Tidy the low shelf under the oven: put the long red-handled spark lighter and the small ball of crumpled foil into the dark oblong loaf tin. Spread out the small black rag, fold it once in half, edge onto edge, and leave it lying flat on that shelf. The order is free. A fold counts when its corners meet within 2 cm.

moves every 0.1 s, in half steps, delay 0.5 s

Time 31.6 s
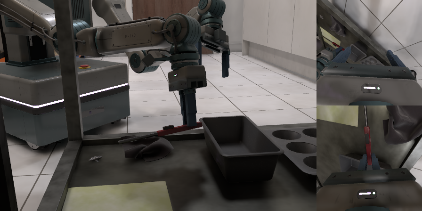C517 R520571439507596472463529589013e440526504 L542555511495586449576537553110e487555590

R551484530495454487500
R550488532493454486500
R548496533493454486500
R545500535493452486500
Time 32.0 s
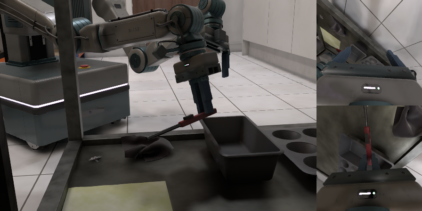C517 R530566443521594473443534575013e442524505 L542555511495586449576537553110e487555590

R541510536495452487500
R537524537495452487500
R529544535494458488500
R522570530496466489500
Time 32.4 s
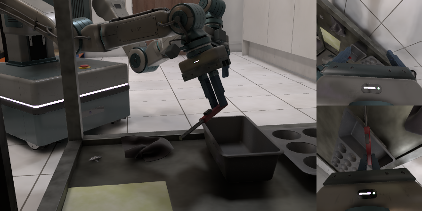C517 R538564448534591478428541556013e443524507 L542555511495586449576537553110e487555590

R514584522497476493500
R508584512499486496500
R503570505
R500554502
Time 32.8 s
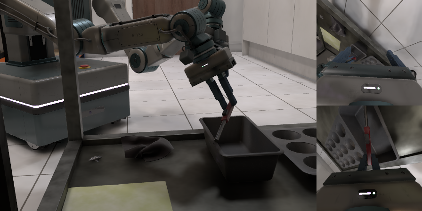C517 R546567454547587487418549531013e443526508 L542555511495586449576537553110e487555590

R498536502
R498520502
hold
hold
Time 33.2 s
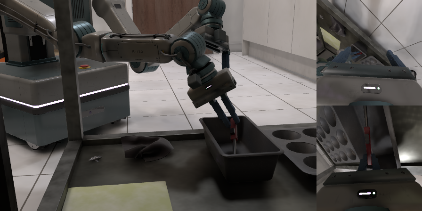C517 R548581457551586491417552521013e442526508 L542555511495586449576537553110e487555590

hold
hold
R498496502500500500515
hold
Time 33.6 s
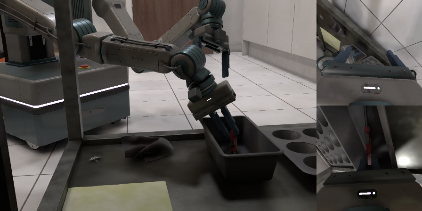C517 R548586457551586491417552521013e442525507 L542555511495586449576537553110e487555590

hold
hold
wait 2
R498486502
R494470501
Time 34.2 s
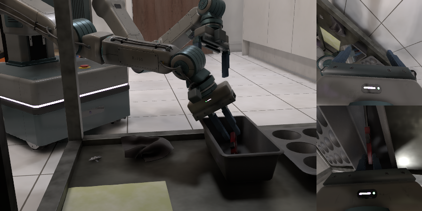C517 R548586457551586491417552521028e442525507 L542555511495586449576537553110e487555590

R486444499500502502500
R474420496499504504500
R456410488495512511503
R433418479494520519500
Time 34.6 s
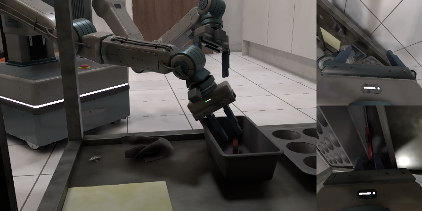C517 R548586457551586491417552521028e442525507 L542555511495586449576537553110e487555590

R416440473490528526504
R406464471489530532500
R402482472490532535500
R401494474490532537500
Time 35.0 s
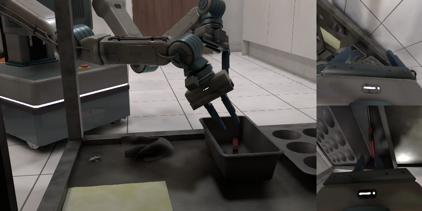C517 R545577457550586490417551522028e441529509 L542555511495586449576537553110e487555590

R399502477490534537503
R396508479490534537500
R391512482492534537500
R389516483492534535500
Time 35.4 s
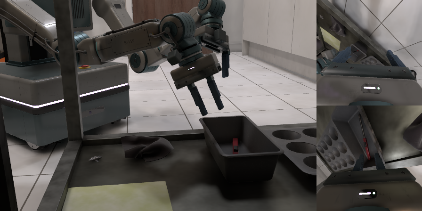C517 R532568453535591479414540532032e439535511 L542555511495586449576537553110e487555590

R387522485490534535500
R384524486490536535500
R382528488490536535503
R379530489490536535500
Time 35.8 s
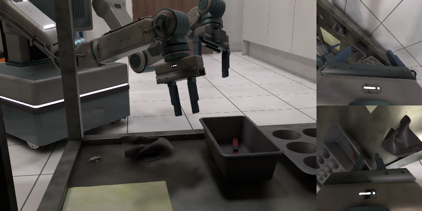C517 R514569449508595469415523548035e436540513 L542555511495586449576537553110e487555590

R377534491488536534504
R375534490487536532500
R380532493487534530500
R395530495488530526500
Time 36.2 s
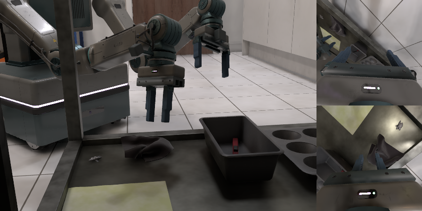C517 R498572446487593465422512561035e433544515 L542555511495586449576537553110e487555590

R420522498491522521500
R453512500
hold
R494498501
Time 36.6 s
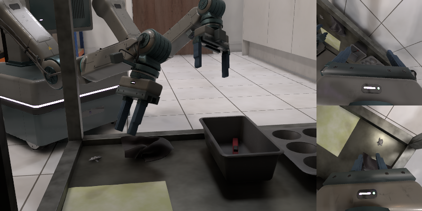C517 R478578445464586465434503575039e428551516 L542555511495586449576537553110e487555590

hold
hold
hold
hold
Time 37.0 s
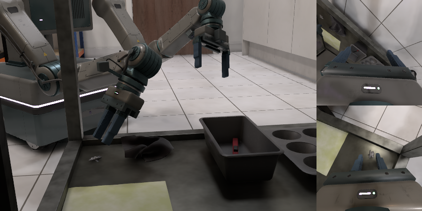C517 R465582444450580466444500583039e422556516 L542555511495586449576537553110e487555590

hold
R502498498
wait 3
R496508499500502500500
R490520498500502502500
R485532495
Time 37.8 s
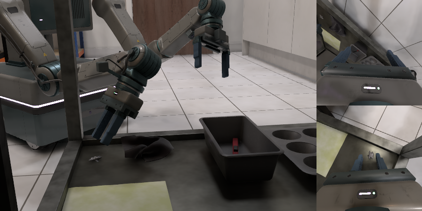C517 R465582444450580466444500583039e422556516 L542555511495586449576537553110e487555590

R483538494498504502497
R481538494
R483534494
R485528495500502502500
R489522495
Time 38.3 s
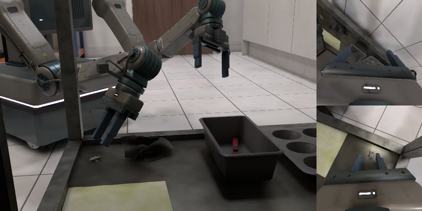C517 R465584444449579466444500583039e421557516 L542555511495586449576537553110e487555590

R495512497500502500500
hold
R498502500
R498502500500500500495
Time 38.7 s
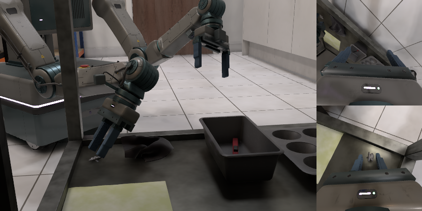C517 R462590443448579466446500584036e419558516 L542555511495586449576537553110e487555590

hold
R498502500500500500495
hold
R498502500500500500495
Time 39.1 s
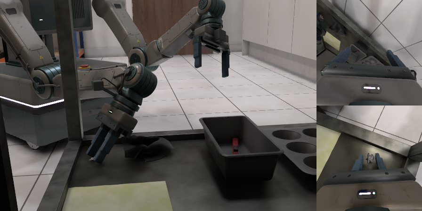C517 R461592442448579467447500585036e418559515 L542555511495586449577537553110e487555590

hold
R500500500
R502494502
R507486506500500500495
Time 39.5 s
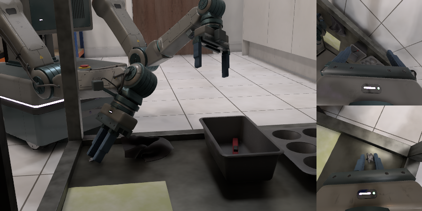C517 R461592442448579467447500585027e418558515 L542555511495586449576537553110e487555590

R510474509
R514466509500500500495
R513468507
R507480506500500500495
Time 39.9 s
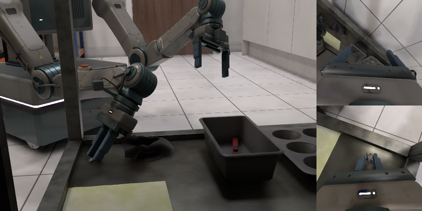C517 R461592442448579467447500585025e418558515 L542555511495586449576537553110e487555590

hold
R500496500500500500497
R500496500
R500498500500500502539
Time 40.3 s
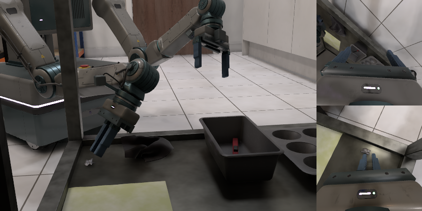C517 R463588444448578467447500585015e420557516 L542555511495586449576537553110e487555590

R497496495496502507500
R494496488491504514500
R492496480487506522500
R489498477484506525500
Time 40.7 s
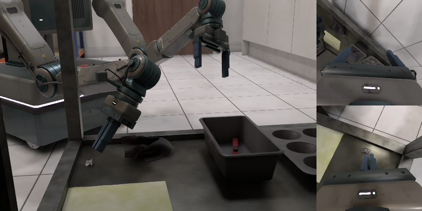C517 R463587444447578467447500585004e421557516 L542555511495586449576537553110e487555590

R485504476487506522500
R482510480490504516500
R479516483
R480518487
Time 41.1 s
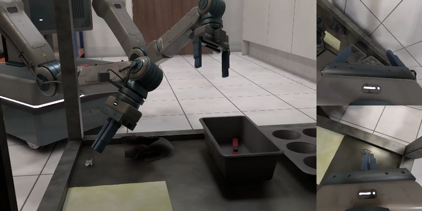C517 R463587442442573465448500586017e422555515 L542555511495586449576537553110e487555590

R482518490
R485514493
hold
R497502497
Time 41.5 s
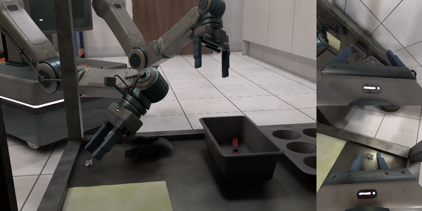C517 R461589439434565463451500587043e424553513 L542555511495586449576537553110e487555590

hold
R500498500500500500497
R500498500500500500496
hold
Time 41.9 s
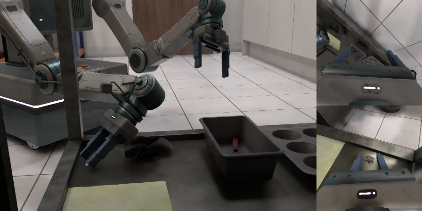C517 R458592437433564462451500587043e422554512 L542555511495586449576537553110e487555590

hold
hold
R500498502500500500497
hold
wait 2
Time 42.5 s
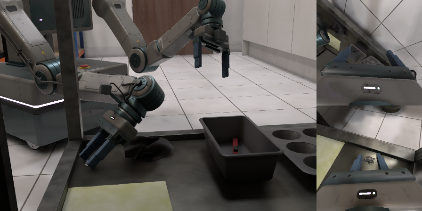C517 R458592437433564462451500587043e422554512 L542555511495586449576537553110e487555590

R505496503
R511492507
R520488511
R524484514
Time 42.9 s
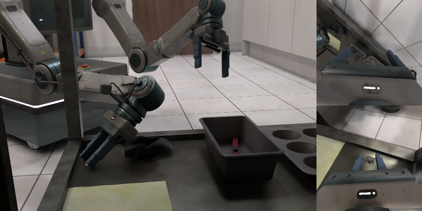C517 R458592437433564462451500587037e422554512 L542555511495586449576537553110e487555590

R524484514
R520488513
R512492509
hold
hold
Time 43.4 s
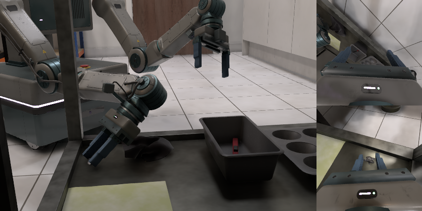C517 R460591439433564462451500587037e424553512 L542555511495586449576537553110e487555590

hold
R513480499499500496500
R525460498498502489500
R547436492497504477500
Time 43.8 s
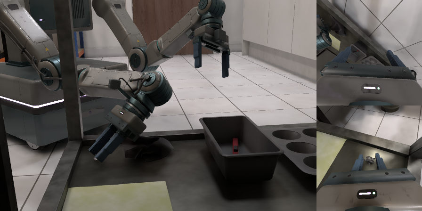C517 R463590440433564463451499587037e426551513 L542555511495586449576537553110e487555590

R564424490495506466500
R575426486495508460500
R583434488496508456500
R586446491496508454500
R589456496498508452500
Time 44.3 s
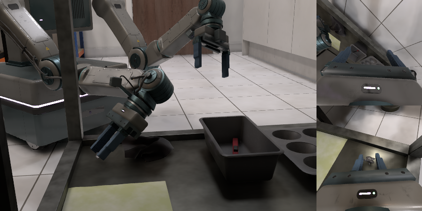C517 R464587440434565462451501587037e427550513 L542555511495586449576537553110e487555590

R592464502499508451500
R595470507501510451500
R597478514503510451500
R600480519505510452500
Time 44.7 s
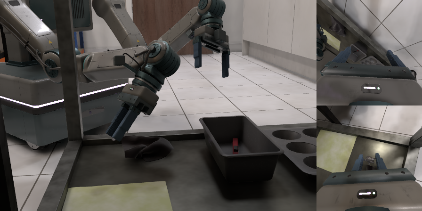C517 R476576438447576463456513589037e431544510 L542555511495586449576537553110e487555590

R603488523505508452500
R604492528507508452500
R604498530509510453500
R604500532511510453500
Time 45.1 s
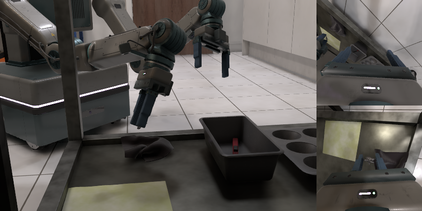C517 R491570438468588464465524591037e435538508 L542555511495586449576537553110e487555590

R602506531511510453500
R600512531513510452500
R598518528513510452500
R592526527513510454500
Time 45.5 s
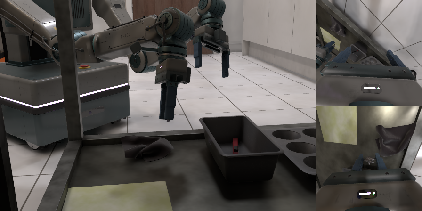C517 R510568442493595468479530593037e439532508 L542555511495586449576537553110e487555590

R581546522511508459500
R566564517508508465500
R543574510505506477500
R523572505504504484500
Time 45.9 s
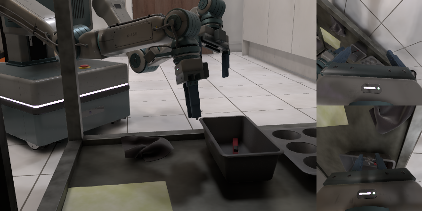C517 R524570446514595473491528596037e441529508 L542555511495586449576537553110e487555590

R510560502
R502546500
R500528502
hold
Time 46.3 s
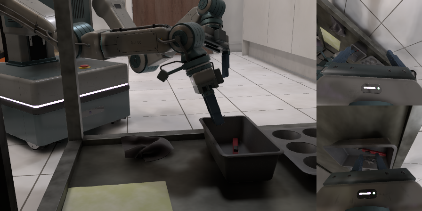C517 R539576450535591478502522597037e442527508 L542555511495586449576537553110e487555590

hold
hold
hold
hold
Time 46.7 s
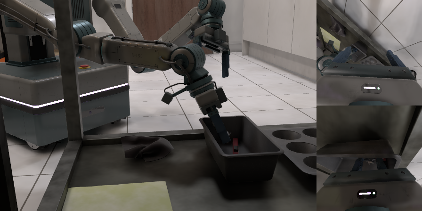C517 R542588451540589479505521598037e442525507 L542555511495586449576537553110e487555590

hold
R496496501
hold
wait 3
R498496502500500500510
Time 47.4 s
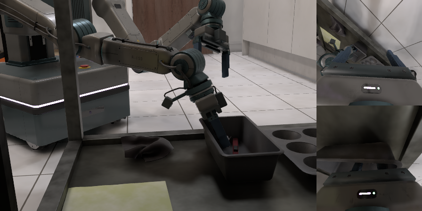C517 R542589451540589479505521598037e442525507 L542555511495586449576537553110e487555590

hold
hold
hold
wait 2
R498488502
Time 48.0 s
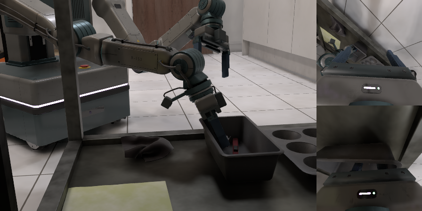C517 R541589451540589479505521598037e442526507 L542555511495586449576537553110e487555590

R496472501
R490450500498500502500
R482430498497500503500
R463418490494500509490
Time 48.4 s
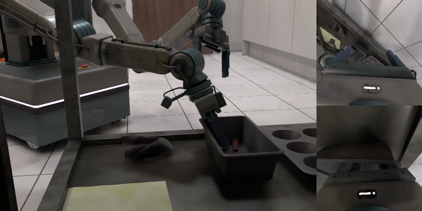C517 R541589451540589479505521598047e442526507 L542555511495586449576537553110e487555590

R442418477491498514500
R417434467488498524477
R396458460489498532500
R384484459489498539467
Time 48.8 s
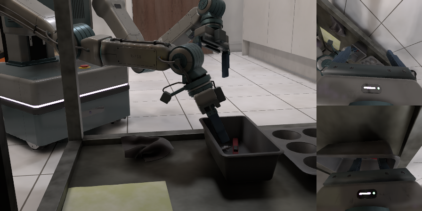C517 R540583451540589479505521598047e441530509 L542555511495586449576537553110e487555590

R378508460490498543500
R377524462492498543494
R380536460490500543500
R388540460491500541494
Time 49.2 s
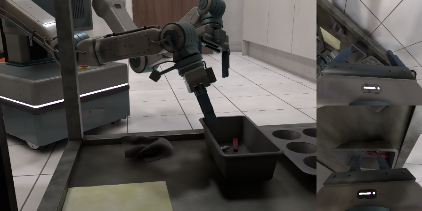C517 R529572446530592474501527596028e438535510 L542555511495586449576537553110e487555590

R404540464490500537500
R429530471492500527500
hold
R481504492496500507500
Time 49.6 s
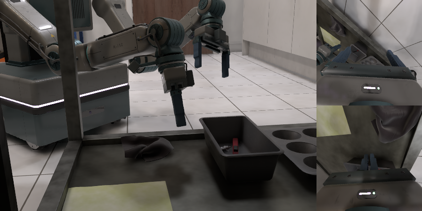C517 R509574440508595469493531595005e433541508 L542555511495586449576537553110e487555590

hold
hold
hold
hold
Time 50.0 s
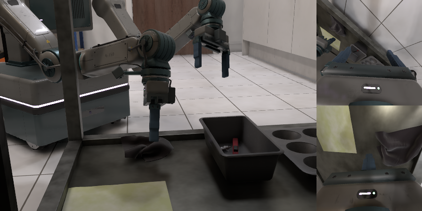C517 R497580435493593465488534593000e429544507 L542555511495586449576537553110e487555590

hold
hold
R502498500
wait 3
R499510504500498498500
R498524510503496497500
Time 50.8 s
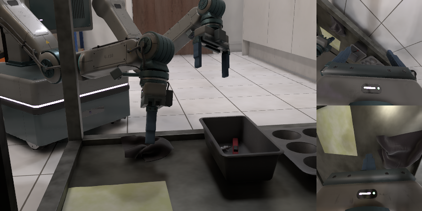C517 R496581435491593464487535593000e429545507 L542555511495586449576537553110e487555590

R496538516503494497500
R496546520505494497500
R496546520503494497500
R496542518503494497500
R497532514501494496500
